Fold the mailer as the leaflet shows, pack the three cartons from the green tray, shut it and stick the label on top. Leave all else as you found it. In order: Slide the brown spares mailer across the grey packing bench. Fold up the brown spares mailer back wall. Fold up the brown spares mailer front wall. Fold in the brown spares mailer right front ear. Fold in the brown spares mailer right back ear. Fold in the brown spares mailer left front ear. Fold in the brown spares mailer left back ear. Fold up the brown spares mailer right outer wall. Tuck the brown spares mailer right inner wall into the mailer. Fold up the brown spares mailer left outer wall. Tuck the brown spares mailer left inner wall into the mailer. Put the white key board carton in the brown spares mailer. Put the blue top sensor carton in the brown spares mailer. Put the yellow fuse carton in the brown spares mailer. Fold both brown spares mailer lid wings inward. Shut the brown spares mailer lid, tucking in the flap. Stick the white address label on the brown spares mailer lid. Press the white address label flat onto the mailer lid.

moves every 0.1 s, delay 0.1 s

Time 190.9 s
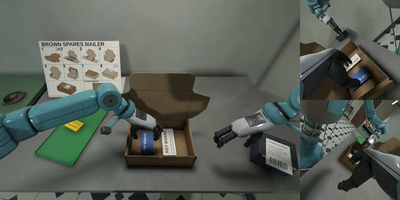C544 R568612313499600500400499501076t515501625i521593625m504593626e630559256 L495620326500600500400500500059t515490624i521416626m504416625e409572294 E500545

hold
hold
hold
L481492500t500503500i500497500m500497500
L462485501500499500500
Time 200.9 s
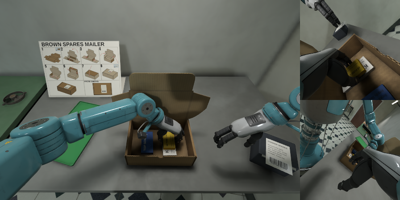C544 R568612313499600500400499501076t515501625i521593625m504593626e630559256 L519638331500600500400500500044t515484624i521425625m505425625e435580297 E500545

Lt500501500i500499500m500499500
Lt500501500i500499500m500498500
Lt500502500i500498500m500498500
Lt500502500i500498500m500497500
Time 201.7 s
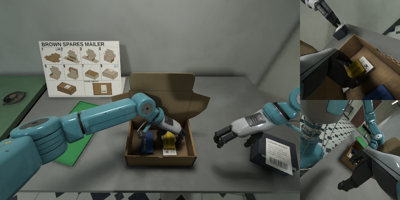C544 R568612313499600500400499501076t515501625i521593625m504593626e630559256 L519638331500600500400500500057t515489624i521418625m505417625e435580297 E500545

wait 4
L500499500
L500496500e499495503
L500491500
L500481500
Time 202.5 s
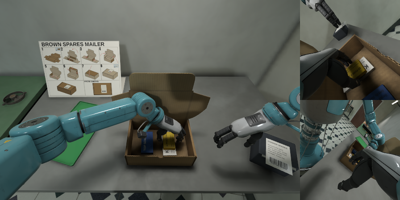C544 R568612313499600500400499501076t515501625i521593625m504593626e630559256 L519636331500600500400500500058t515490624i521417625m505417625e435578298 E500545

L499472500
L496461500
L494458500
L495471500
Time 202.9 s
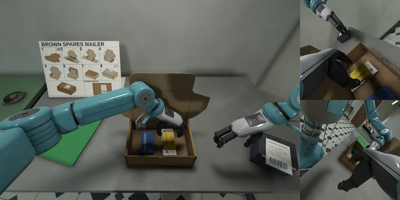C544 R568612313499600500400499501076t515501625i521593625m504593626e630559256 L518621331500600500400500500058t515490624i521417625m505417625e431572300 E500545

hold
hold
hold
L483493501
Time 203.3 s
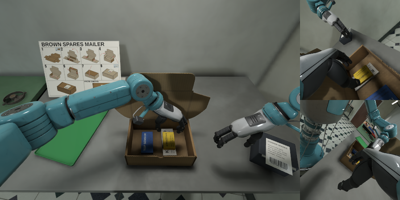C544 R568612313499600500400499501076t515501625i521593625m504593626e630559256 L517619331500600500400500500058t515490624i521417625m505417625e430571301 E500545

L466486501
L456484501e460490495
L456486501501500500500
L456488502501499500500
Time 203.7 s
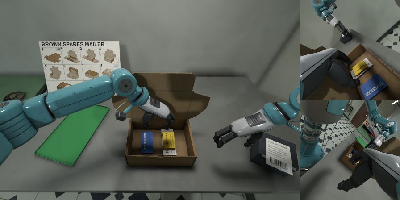C544 R568612313499600500400499501076t515501625i521593625m504593626e630559256 L504613331500600501400500500058t515490624i521417625m505416625e420568299 E500545

L456489502501499500500
L455490501501499500500
L455489501502499500500
L456489502502499500500
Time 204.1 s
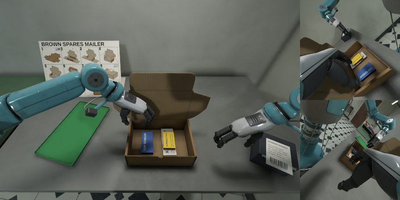C544 R568611313499600500400499501076t515501625i521593625m504593626e630559256 L485609332500600503400500498058t515490624i521417625m505416625e404566294 E500545

L459490501501499500500
L474494501
L490498501
L499500501500500501500
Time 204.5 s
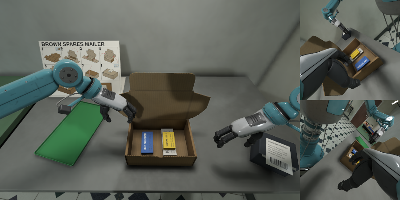C544 R568611313499600500400499501076t515501625i521593625m504593626e630559256 L472605332501600505400501497058t515490624i521417625m505416625e393564287 E500545

hold
hold
hold
B499500500
B491496500
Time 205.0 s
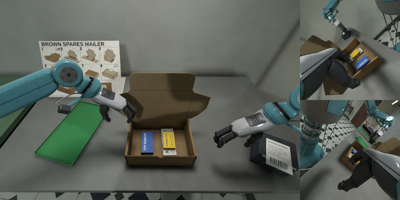C544 R568611313499600500400499501076t515501625i521593625m504593626e630559256 L471605332500600505400500497058t515490624i521417625m505416625e393563287 E500545

B478490500
B469486500
B470487499
B482492499
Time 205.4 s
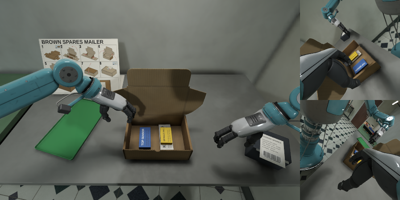C544 R568611313499600500400499501076t515501625i521593625m504593626e631559255 L471605332500600505400500497058t515490624i521417625m505416625e394563286 E500545

hold
hold
hold
hold
